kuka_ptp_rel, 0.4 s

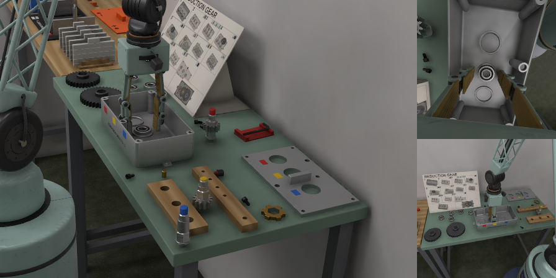R joints 60 19 139 1 22 -61, 268 -410 38, 0 0 -100, 0 100 0, 70. Torso joints 26. Base. Camera -1310 152 869, 80 -39 -46, -41 -91 5

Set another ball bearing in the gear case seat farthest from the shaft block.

PTP_REL {A1 0.00, A2 -2.32, A3 -1.06, A4 -0.07, A5 3.35, A6 0.08}
